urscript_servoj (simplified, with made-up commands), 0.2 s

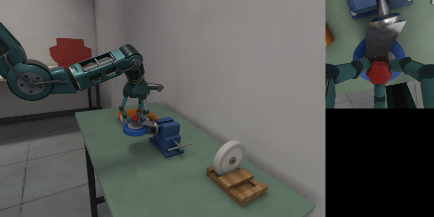R joints -8 24 85 28 -81 137, 544 120 145, -1 0 -100, -58 -81 1, 34, tips 0 -26 152, 21 12 151, -22 13 151. Torso joints 826. Base. Camera 367 -528 446, 38 85 -36, 92 -38 6
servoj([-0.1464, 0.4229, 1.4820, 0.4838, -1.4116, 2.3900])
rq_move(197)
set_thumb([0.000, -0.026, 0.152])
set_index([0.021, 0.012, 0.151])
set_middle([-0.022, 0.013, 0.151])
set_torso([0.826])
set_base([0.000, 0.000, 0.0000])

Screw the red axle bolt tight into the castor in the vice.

servoj([-0.2064, 0.3721, 1.5661, 0.2130, -1.2758, 2.8293])
rq_move(219)
set_thumb([0.000, -0.027, 0.152])
set_index([0.022, 0.012, 0.151])
set_middle([-0.023, 0.013, 0.151])
set_base([0.000, 0.000, -0.0001])
